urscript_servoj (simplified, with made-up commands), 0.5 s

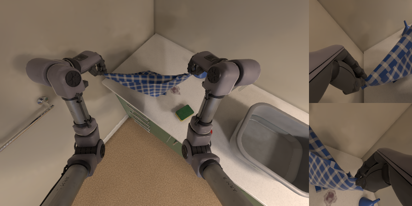R joints 34 -10 118 10 -103 -17, 575 -165 456, 23 11 -97, 87 41 25, 0, tips 14 44 124, 21 55 126, 5 53 127, -11 47 122, -28 48 110. L joints 32 5 119 25 -100 -9, 577 224 456, 24 -11 -97, -88 40 -26, 0, tips 11 -38 123, 20 -47 125, 5 -51 127, -11 -47 121, -28 -49 110. Torso joints 720. Base. Head 0 66. Camera 220 0 910, 41 0 -91, 0 -100 0
right: servoj([0.5862, -0.1767, 2.0527, 0.1759, -1.7939, -0.2930])
right: rq_move(255)
right: set_thumb([0.014, 0.044, 0.124])
right: set_index([0.021, 0.055, 0.126])
right: set_middle([0.005, 0.053, 0.127])
right: set_ring([-0.011, 0.047, 0.122])
right: set_little([-0.028, 0.048, 0.110])
left: servoj([0.5665, 0.0915, 2.0741, 0.4321, -1.7518, -0.1644])
left: rq_move(255)
left: set_thumb([0.011, -0.038, 0.123])
left: set_index([0.020, -0.047, 0.125])
left: set_middle([0.005, -0.051, 0.127])
left: set_ring([-0.011, -0.047, 0.121])
left: set_little([-0.028, -0.049, 0.110])
set_torso([0.720])
set_base([0.000, 0.000, 0.0000])
set_head([0.0014, 1.1508])

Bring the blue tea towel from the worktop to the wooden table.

right: servoj([0.5844, -0.1781, 2.0546, 0.1746, -1.7944, -0.2945])
right: set_thumb([0.021, 0.081, 0.102])
right: set_index([0.019, 0.032, 0.115])
right: set_middle([0.005, 0.038, 0.119])
right: set_ring([-0.010, 0.047, 0.122])
left: servoj([0.5646, 0.0942, 2.0763, 0.4343, -1.7517, -0.1630])
left: set_thumb([0.020, -0.073, 0.105])
left: set_index([0.018, -0.027, 0.114])
left: set_middle([0.005, -0.036, 0.119])
left: set_ring([-0.010, -0.047, 0.121])
left: set_little([-0.029, -0.049, 0.110])
set_base([-0.071, 0.063, 0.0869])
